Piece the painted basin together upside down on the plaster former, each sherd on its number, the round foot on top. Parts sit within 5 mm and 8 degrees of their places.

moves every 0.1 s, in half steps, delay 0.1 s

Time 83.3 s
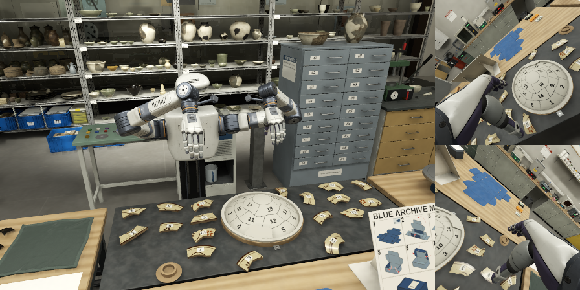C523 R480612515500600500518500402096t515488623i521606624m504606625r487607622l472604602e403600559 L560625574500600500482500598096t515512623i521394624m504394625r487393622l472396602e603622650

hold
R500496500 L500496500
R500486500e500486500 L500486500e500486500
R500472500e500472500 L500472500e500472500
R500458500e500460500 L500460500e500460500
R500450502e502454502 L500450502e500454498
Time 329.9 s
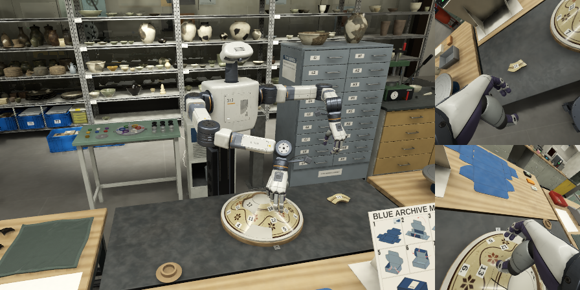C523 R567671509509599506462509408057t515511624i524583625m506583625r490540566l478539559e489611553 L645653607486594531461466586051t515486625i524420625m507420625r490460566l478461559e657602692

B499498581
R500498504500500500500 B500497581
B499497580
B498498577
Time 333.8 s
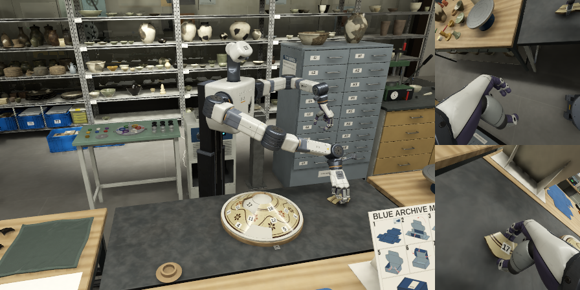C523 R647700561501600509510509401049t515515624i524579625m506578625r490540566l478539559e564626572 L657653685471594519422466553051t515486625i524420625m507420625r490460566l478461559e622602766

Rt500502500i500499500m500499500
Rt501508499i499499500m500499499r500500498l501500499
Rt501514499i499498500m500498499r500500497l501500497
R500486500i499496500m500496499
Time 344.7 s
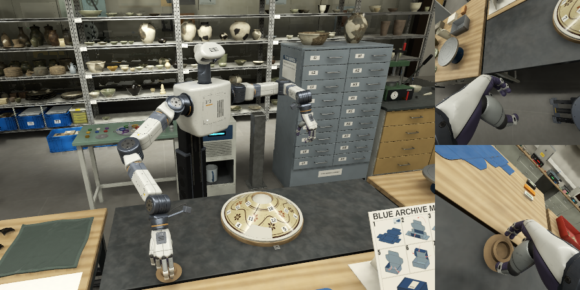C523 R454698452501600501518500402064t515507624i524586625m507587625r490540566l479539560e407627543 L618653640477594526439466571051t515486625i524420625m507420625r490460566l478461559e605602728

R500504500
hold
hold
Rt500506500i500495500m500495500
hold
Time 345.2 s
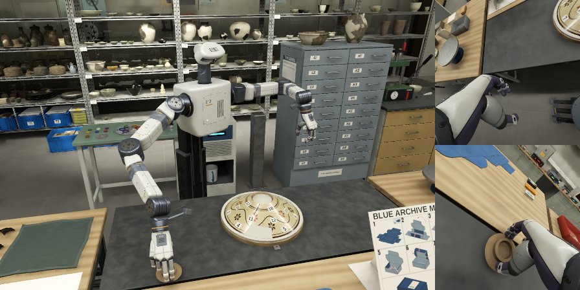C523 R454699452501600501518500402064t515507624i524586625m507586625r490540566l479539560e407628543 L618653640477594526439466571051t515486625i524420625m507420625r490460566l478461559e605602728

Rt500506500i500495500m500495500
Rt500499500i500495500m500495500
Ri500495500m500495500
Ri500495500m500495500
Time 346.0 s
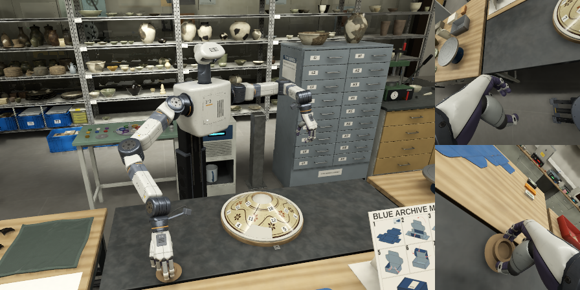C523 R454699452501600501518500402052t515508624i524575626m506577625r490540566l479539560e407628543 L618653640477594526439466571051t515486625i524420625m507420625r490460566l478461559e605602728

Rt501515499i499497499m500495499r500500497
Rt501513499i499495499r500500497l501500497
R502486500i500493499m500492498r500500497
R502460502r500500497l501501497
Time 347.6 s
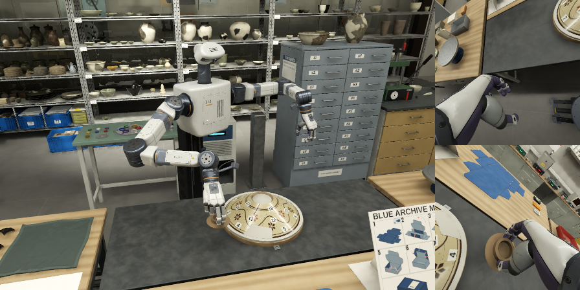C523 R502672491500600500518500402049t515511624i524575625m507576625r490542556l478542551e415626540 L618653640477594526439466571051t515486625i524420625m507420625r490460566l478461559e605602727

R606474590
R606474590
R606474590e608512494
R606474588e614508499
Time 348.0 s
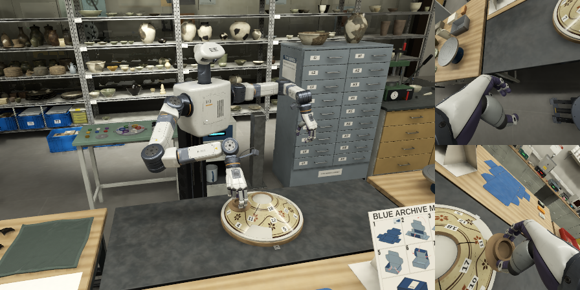C523 R524666510500600500518500402049t515511624i524575625m507576625r490542556l478542551e433632537 L618653640477594526439466571051t515486625i524420625m507420625r490460566l478461559e605602727

R598478582e610504506
R588486576
R568494558
R544510538
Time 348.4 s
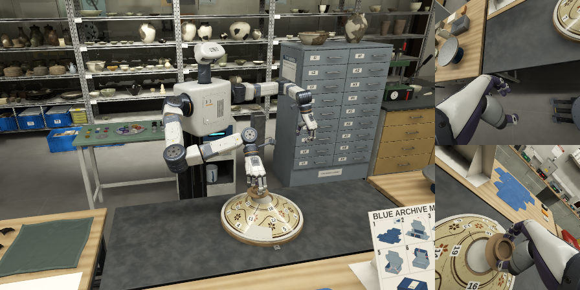C523 R543663526500600500518500402049t515511624i524575625m507576625r490542556l478542551e456633538 L618653640477594526439466571051t515486625i524420625m507420625r490460566l478461559e605602727

R524516522
hold
hold
Rt502513499r500501500
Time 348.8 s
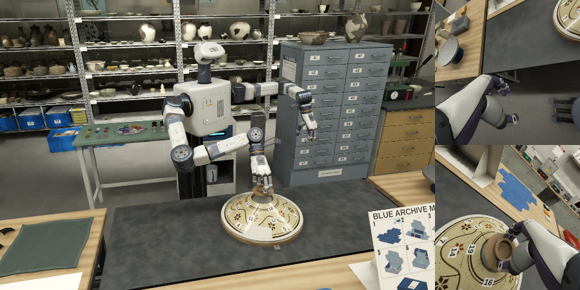C523 R548665530500600500518500402049t515511624i524575625m507576625r490542556l478542551e463635540 L618653640477594526439466571051t515486625i524420625m507420625r490460566l478461559e605602727

hold
R500502500
R500512500
R500522500
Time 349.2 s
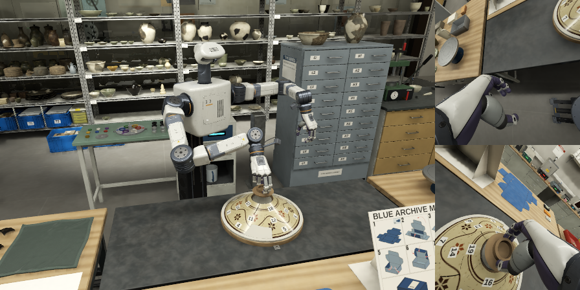C523 R548665530500600500518500402049t516511624i524576625m507576625r490543556l478542551e463635540 L618653640477594526439466571051t515486625i524420625m507420625r490460566l478461559e605602728

R500526500
R500526500498498500500
R500524500
R498520500
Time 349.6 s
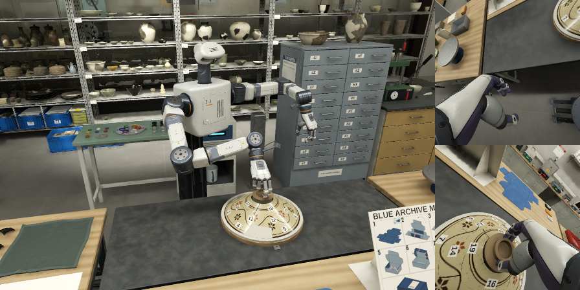C523 R548671530500600499519499402049t516511624i524576625m507576625r490543556l478542551e462637541 L618653640477594526439466571051t515486625i524420625m507420625r490460566l478461559e605602728

R500514500t500513499
R500510500
hold
hold
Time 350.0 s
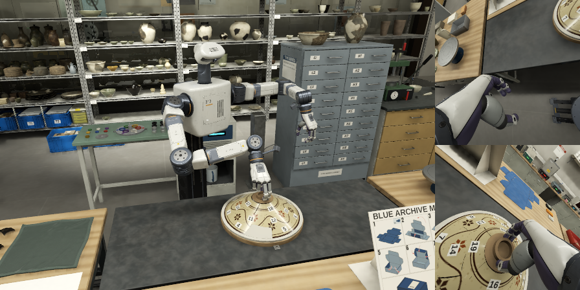C523 R548674529500600499519499402049t516511624i524575625m507576625r490543556l478542551e461638541 L618653640477594526439466571051t515486625i524420625m507420625r490460566l478461559e605602728

hold
Rt500506500i499497500m500497500
Rt501500500i500500501m500499500
Rt500498500i500502500m500502500
Rt500496500i500504500m500504500
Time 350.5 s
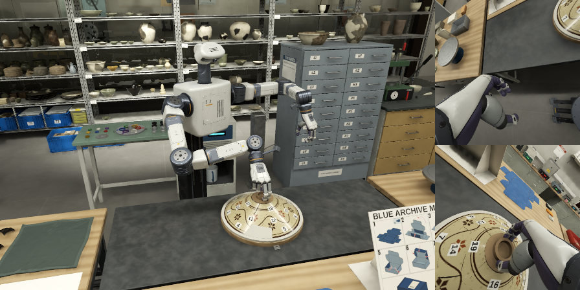C523 R548674530500600499519499402051t516510624i524576626m507577625r490543556l478542551e461639541 L618653640477594526439466571051t515486625i524420625m507420625r490460566l478461559e605602728

Rt500496500m500504500
Rt500498500i500505500m500505500r500500501l500500501
Rt500502500r500499502l501498503
Ri500503500r500498506l501497503
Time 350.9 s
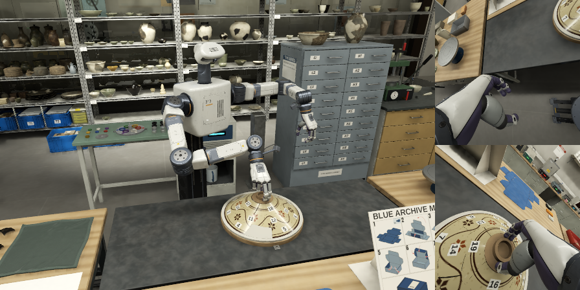C523 R548673530500600499519499402059t516506624i524581626m507581625r490543556l478542551e461638541 L618653640477594526439466571051t515486625i524420625m507420625r490460566l478461559e605602728

Rr500499504l500499504
R500496500t499502500l500500503
R500490500r500500502l500500502
R500484500l500500502e502488494
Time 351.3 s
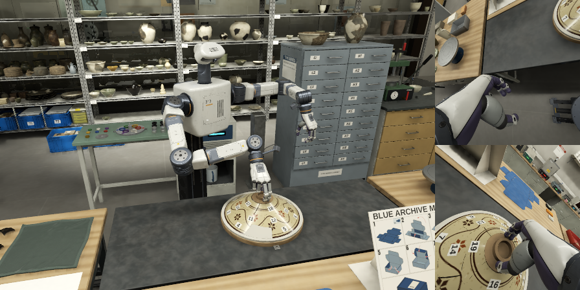C523 R548673530500600499519499402059t516509624i524583626m507583625r490541561l478540556e461638541 L618653640477594526439466571051t515486625i524420625m507420625r490460566l478461559e605602728

R498474498r500500502e500484492
R494456494502498500500r500500502l501500502e498476488
R480440478506488502500r500500502
R456434454514474504500
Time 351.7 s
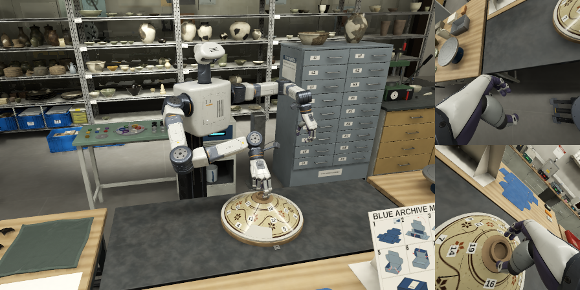C523 R547668529500600500520500402058t515510624i524583626m507583625r490541564l478539558e461635540 L618653640477594526439466571051t515486625i524420625m507420625r490460566l478461559e605602728

R434434432522456508500r500499501l500500501
R420436416528442512500r500499501
R416438408530434518500
R416440406530428522500
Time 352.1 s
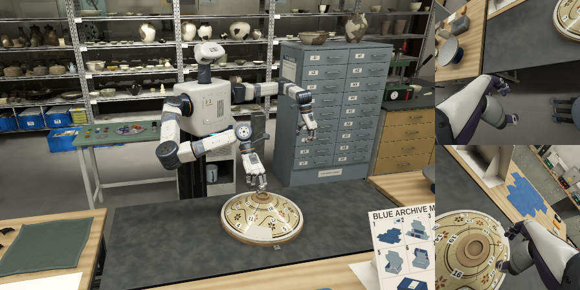C523 R535654517493599512545514412058t515510624i524583626m507583625r490540565l479539559e447627534 L618653640477594526439466571051t515486625i524420625m507420625r490460566l478461559e605602728

R422446414526434522500
R432454428518446520500
R444464442512460516500
R454472454506474510500
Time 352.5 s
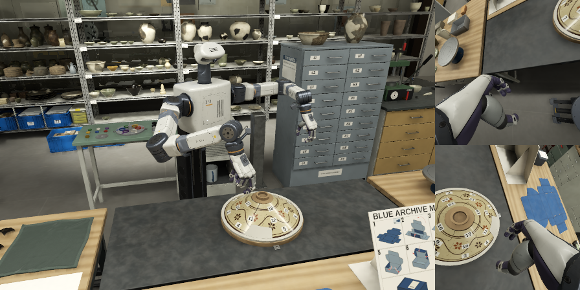C523 R518643500471593522574537444058t515510624i524583626m507583625r490540566l479539560e442616532 L618653640477594526439466571051t515486625i524420625m507420625r490460566l478461559e605602728

R470482472502486506500
R486492488
R498498498500498502500
hold
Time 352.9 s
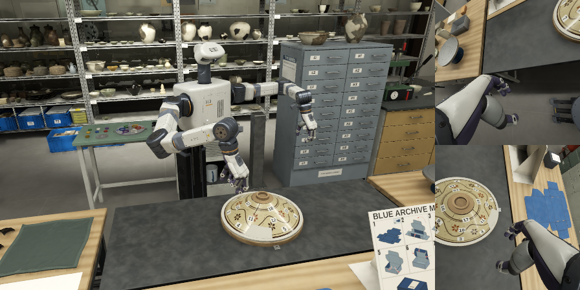C523 R511639494464591521579542455058t515510624i524583626m507583625r490540566l479539560e443613531 L618653640477594526439466571051t515486625i524420625m507420625r490460566l478461559e605602728

hold
hold
hold
hold
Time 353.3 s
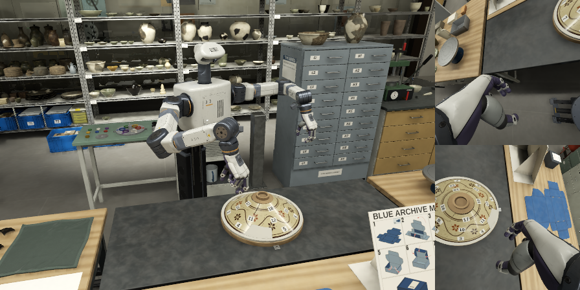C523 R511639494463590521579543455058t515510624i524583626m507583625r490540566l479539560e443612531 L618653640477594526439466571051t515486625i524420625m507420625r490460566l478461559e605602728

hold
hold
hold
hold
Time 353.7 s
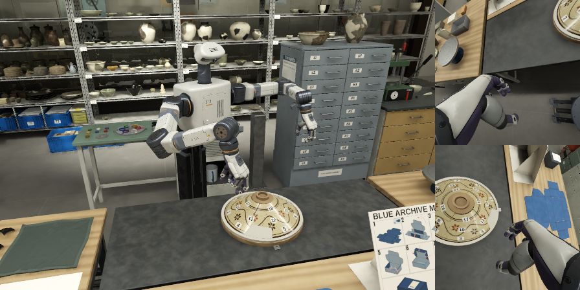C523 R511639494463591521579543455058t515510624i524583626m507583625r490540566l479539560e443612531 L618653640477594526439466571051t515486625i524420625m507420625r490460566l478461559e605602728

hold
hold
hold
hold
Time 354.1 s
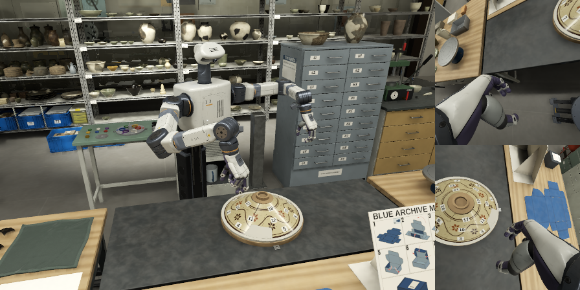C523 R511639494463591521579543455058t515510624i524583626m507583625r490540566l479539560e443612531 L618653640477594526439466571051t515486625i524420625m507420625r490460566l478461559e605602728

done
